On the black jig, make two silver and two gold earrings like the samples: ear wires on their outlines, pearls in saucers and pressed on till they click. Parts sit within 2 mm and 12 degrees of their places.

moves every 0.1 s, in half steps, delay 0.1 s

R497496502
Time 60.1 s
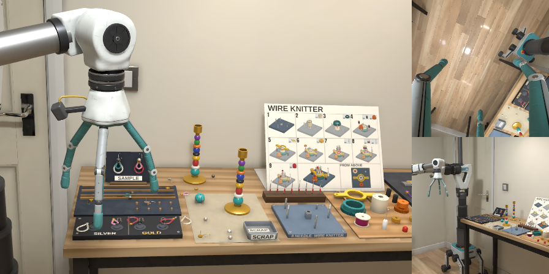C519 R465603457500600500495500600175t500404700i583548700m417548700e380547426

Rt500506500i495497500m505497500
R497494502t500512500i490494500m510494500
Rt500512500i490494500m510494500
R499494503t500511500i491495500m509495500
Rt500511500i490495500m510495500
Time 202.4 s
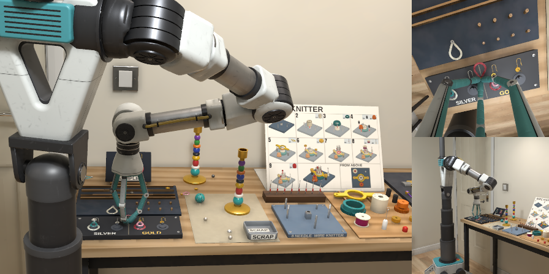C519 R459673560500600500581500441000t500494699i506505699m496503699e545575544

R524462505502542499500i495496498
R540468504500568500500m505497498
R551476504500588500500
R560482506500602500500i494496498
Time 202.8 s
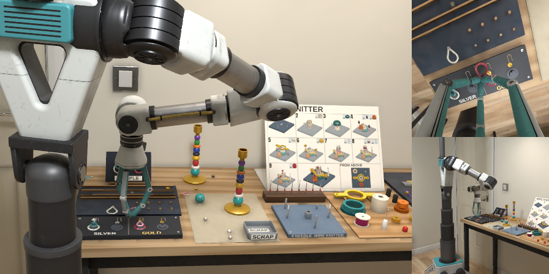C519 R462667561500600500569500428000t500494699i506504699m496503699e549573541

R563484509499608498500
R565486508499608498500
R566488509501610497500
R565490508501610497500
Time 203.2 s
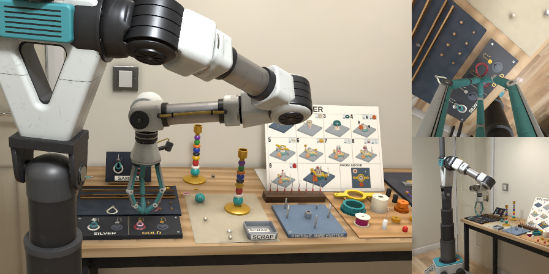C519 R472665562500600500520500402000t500494699i505504699m496503699e556572532

R565492508502610499500
R565494508500610500500
R565496508500610500500
R565500508500610500500
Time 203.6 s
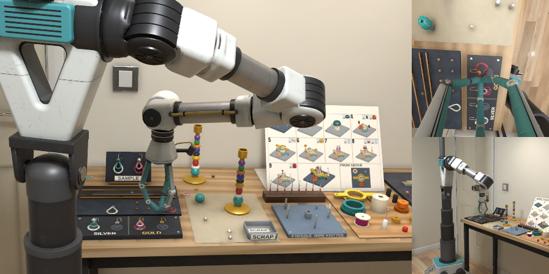C519 R483664564500600500462500408000t500494699i505504699m496503699e561570523

R565502508499610498500e527476451
R563504509502610499500e524474455
R563506509502610499500
R565508508502610499500
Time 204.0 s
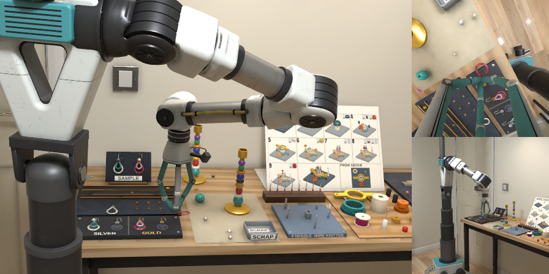C519 R493664565500600500416500445000t500494699i505504699m496503699e565567515

R565508508500610500500
R565510508500608500500
R563512509500606500500
R553526508500592500500
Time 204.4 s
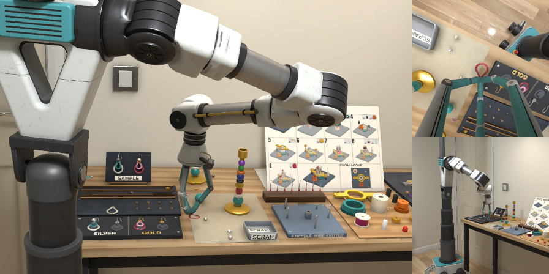C519 R504666567500600500400500502000t500494699i505504699m496503699e568564509

R543540505500572500500
R524548502500546500500
R512544500
R503530501
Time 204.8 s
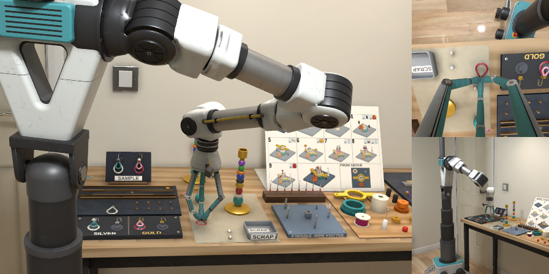C519 R511671568500600500410500544000t500494699i505504699m496503699e569565505

Rt500505498
Rt500502499i497497498m502498498
Rt500496500i502500500m497502500
Rt500492500i506503500m493504500
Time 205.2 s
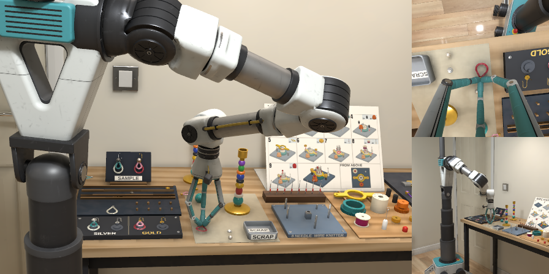C519 R512675568499600500412500548000t500494699i505504699m495503699e568566505

hold
hold
Ri502501500
hold
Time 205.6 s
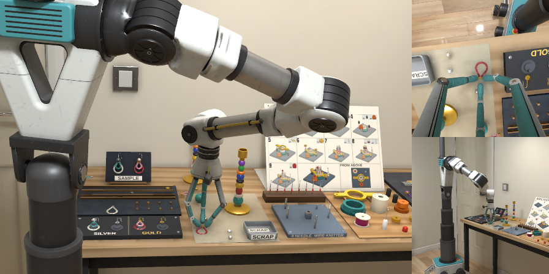C519 R512675568500600500412500547014t500486699i512507699m488507699e568566505

R499496498
R499486498
R499472498
R497462499
R496460498
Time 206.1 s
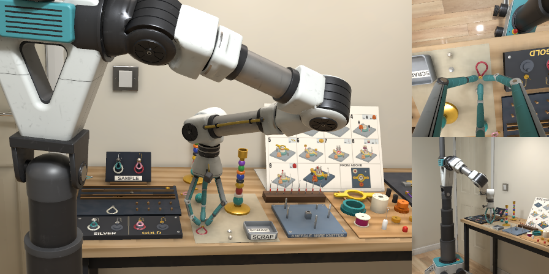C519 R512673568500600500412500547015t500486699i512507699m488507699e568566505

R496470498
hold
hold
hold
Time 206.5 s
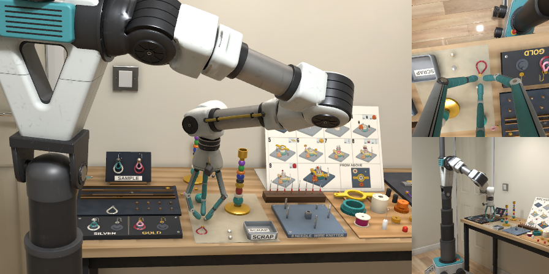C519 R512669568500600500412500547015t500486699i512507699m488507699e569564505

hold
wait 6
R497480499
R493466500499502498500
R473452502499512498500
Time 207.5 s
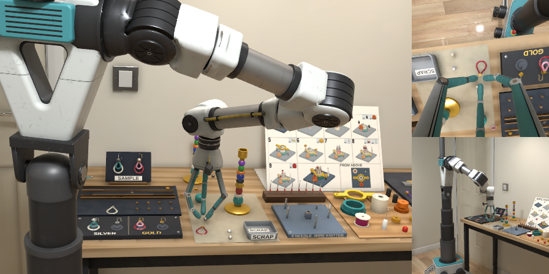C519 R512668568500600500412500547015t500486699i512507699m488507699e569563505

R450454506500522500500
R440470508500526500500
R443490506500522500500
R460500503500516500500
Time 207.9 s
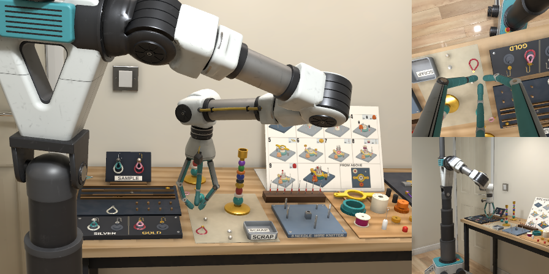C519 R506662569500600500417500556015t500486699i512507699m488507699e569564507

hold
hold
hold
hold
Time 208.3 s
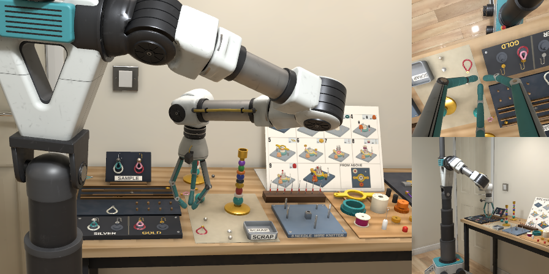C519 R502662570500600500420500561015t500486699i512507699m488507699e567567509

hold
Rt500496502i504502502m496502502
Rt500476506i521512506m479512506
Rt500447506i546526506m454526506
Rt500436500i560534499m440535499
Rt500446494i549528494m451529494
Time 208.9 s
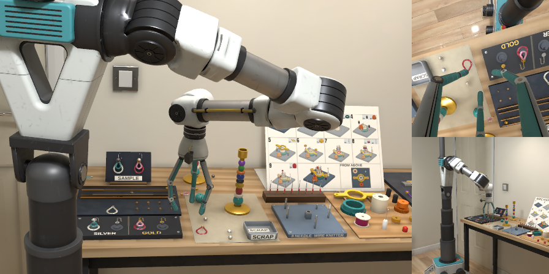C519 R502662570500600500420500561093t500446706i545526707m455526706e567567509

Rt500470494
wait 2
Rm499500500
R499490498
R499478498e507482500
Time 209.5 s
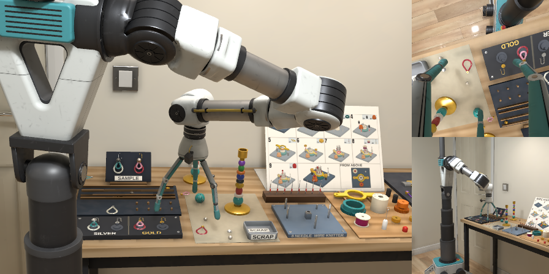C519 R502662570500600500420500561175t500404700i583548700m417548700e567567509

R497466499t500505500i496498500m505497500
R493458500t500511500i491495500m510494500
R486460499500504500500t500511500i491495500m509494500
R478466502499508498500t500511499i491495499m509495499
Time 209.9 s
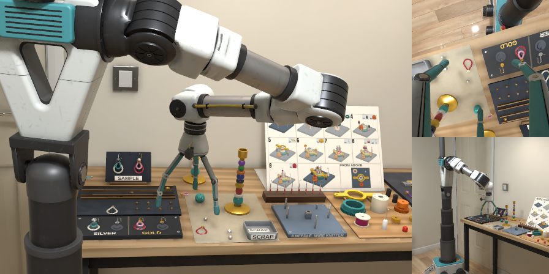C519 R502659570500600500420500561167t500410700i578545700m422545700e568565510

R469476502499512498500t500511499i491495499m509495499
R463480504499514498500t500511500i491495500m510495500
R461484505500516500500t500513500i490494500m511494500
R461484505500516500500t500513500i489494500m511494500
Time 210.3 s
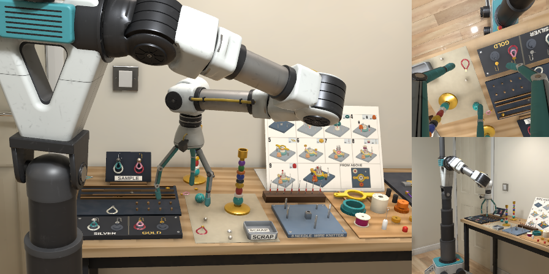C519 R498654570500600499424501565138t500425699i566538699m435538699e567566513

R461484505500516500500t500512500i490494500m510494500
R461484505500516500500t500512500i490494500m511494500
R461484505500516500500t500512500i490494500m511494500
R461486505500516500500t500512500i490494500m510494500
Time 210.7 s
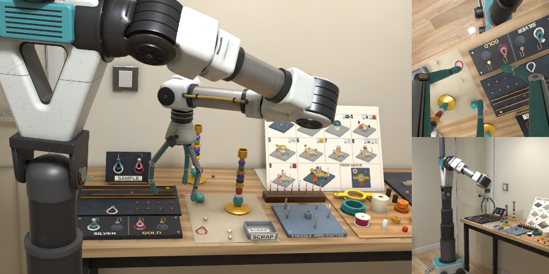C519 R493652571500600499430501571107t500441699i553531700m448530699e564569517

R461486505497516499500t500512499i490494500m510494500
R459486506497516499500t500512489i490494498m510494493
R459488506499516498500t500512479i490494488m510494484
R458490504500516500500t500512472i490494479m510494474
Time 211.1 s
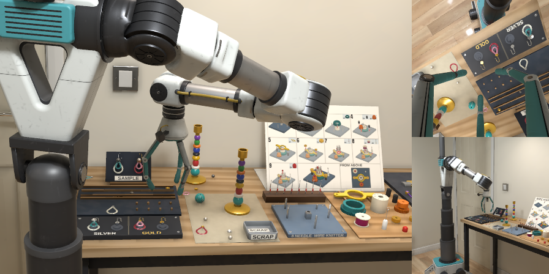C519 R487650572500600499436501577075t500458696i540523699m462522698e561572521

R460492503500516500500t500511480i489494472m510494476
R458494504500516500500t500510490i491495480m509495485
R458498504500518500500t500503498i493496490m502499495
R458500504500518500500t500503500i499499498m502499499
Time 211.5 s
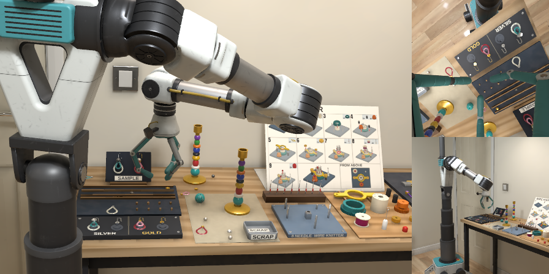C519 R481649573500600498443501582041t500474668i524514670m477514669e557575525

R460504503500516500500t500501499i499499499m501499499
R461506505499516498500t500504498i496498498m505497498
R461508505499516498500t500501500i498499500m502499500
R461510505499516498500t500502499i498499499m502499499
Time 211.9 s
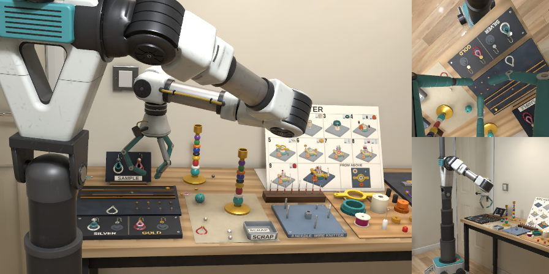C519 R475650574500600498451502587035t500477667i521512667m479512667e553579529

R461512505500516500500t500499501i501501501m499500501
R463516504500516500500e479516515
R463518504500514500500
R463520504500514500500t500499500
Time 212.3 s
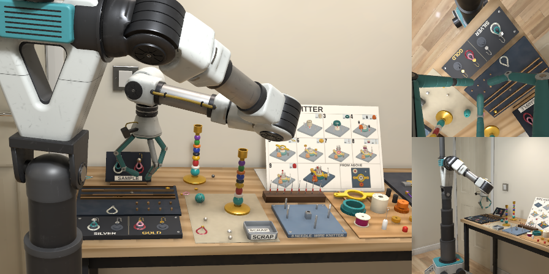C519 R469652575500600497459502591033t500478667i520512667m480511667e548583533

R465522504500514500500
R467524503500514500500
R467524503500514500500
R467526503500512500500
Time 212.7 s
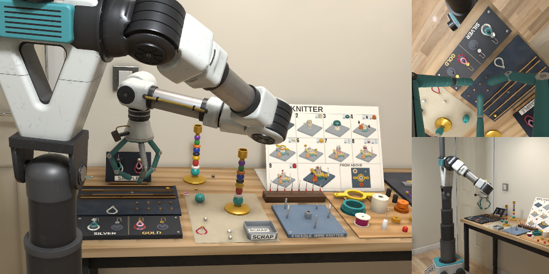C519 R464655576500600497466503594034t500477667i520512667m480511668e544586535

R467526503500512500500
R467526503500512500500
R469526502500514500500
R469528502499514498500
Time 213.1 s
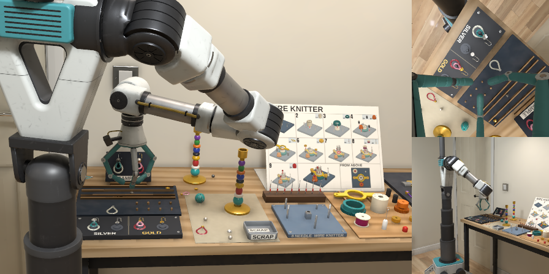C519 R459660577500600497473503596034t500477667i520512667m480511668e539590536

R467528503499514498500
R467528503500512500500
R467526503500512500500
R469526502500512500500
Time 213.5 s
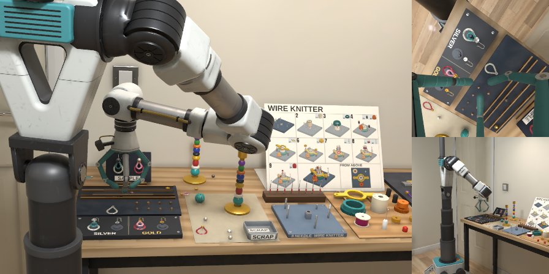C519 R454664577500600496480504598034t500477667i520512667m480511668e534594537

R469526502500512500500
R469528502500512500500
R472530503500512500500
R473534502502510499500
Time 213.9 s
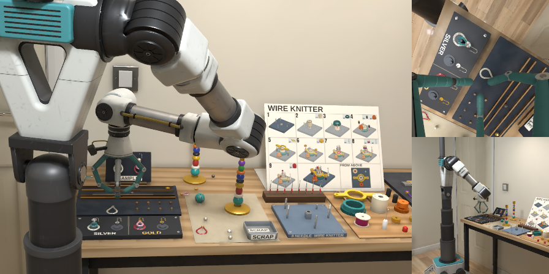C519 R449669578500600496486504599034t500477667i520512667m480511668e530597538

R480536502502508499500
R484538500502506499500
R491532501
R495520499500502500500
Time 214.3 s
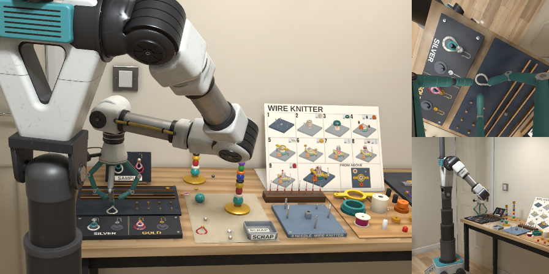C519 R446675579500600496491504600034t500477667i520512667m480511668e526600538

hold
hold
hold
hold
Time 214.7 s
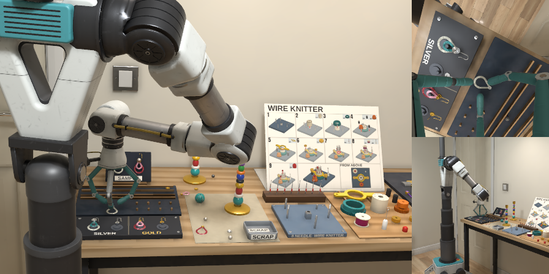C519 R446677579500600496492504600034t500477667i520512667m480511668e525601537

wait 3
R497508499
R500520500
R500528500
R500530500
R497520499
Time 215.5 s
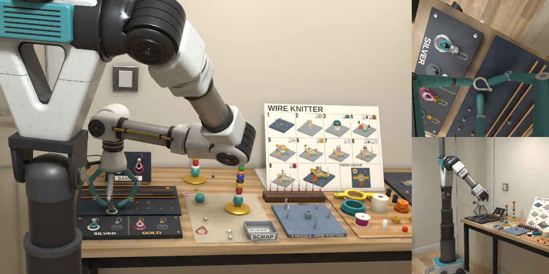C519 R446680579500600496492504600034t500477667i520512667m480511668e525602537

hold
hold
Rt500503500i498499500m503499500
Rt500505500i496498500m505498500
Rt500505500
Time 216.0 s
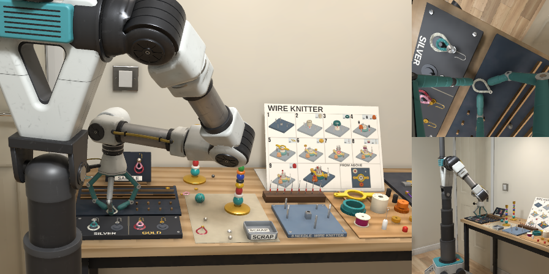C519 R446682579500600496492504600033t500477667i520512667m480511667e524602536

Rt500505500i496498500m504498500
R499500498t500501500i500499500m500499500
Rt500501499i497498499m503498499
R499502498t500503498i495497498m505497498
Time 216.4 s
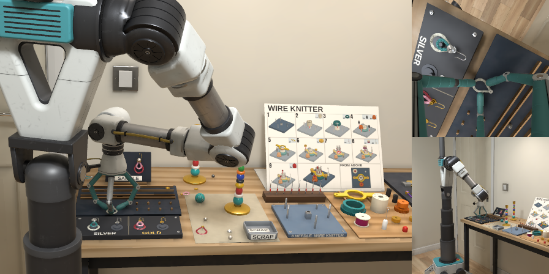C519 R446682579500600496492504600025t500482668i517510667m483510667e524602536

Rm505498498
Ri496498498
hold
Rm504497498
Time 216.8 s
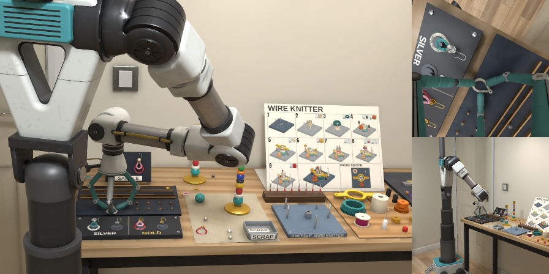C519 R446682579500600496492504600025t500482667i517510667m484510667e524602536

Ri496497498
hold
R499500498
R499490498
R500476496e510488506
R501452490
R506436475502498499500
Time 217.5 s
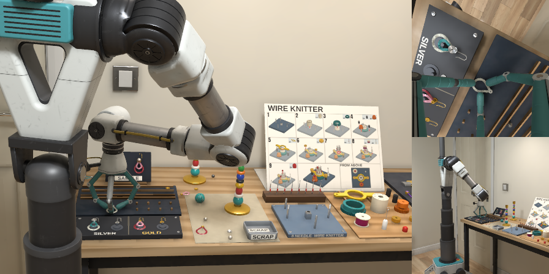C519 R446681579500600496492504600025t500482667i517510667m484510667e525602536

R515444440500494500500t500503498i497498499m503498499
R527466405500492500500m502498499
R534484382499490498500t500502499
R534494382499490498500
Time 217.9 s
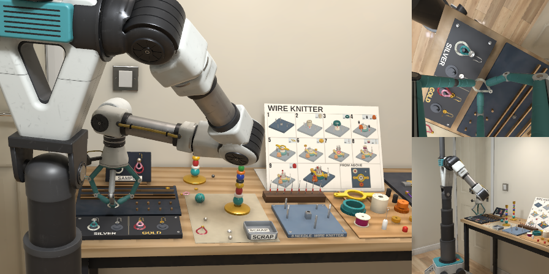C519 R449673569500600496489504599025t500482667i517510667m484510667e530600534

R527504405
R518512433
R508512463500498500500e520494479
R503506482500498500500
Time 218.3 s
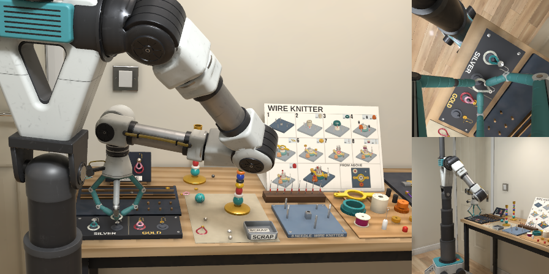C519 R453674555501600496486504599025t500481667i517510667m484509667e537600524

hold
R498500497
hold
hold
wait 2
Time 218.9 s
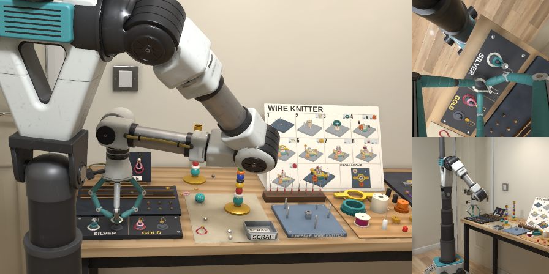C519 R454675554501600496485504599025t500481667i517510667m484509667e538600524

hold
R497504499
R498512501500498500500
R498518501
R499522498
R499522498
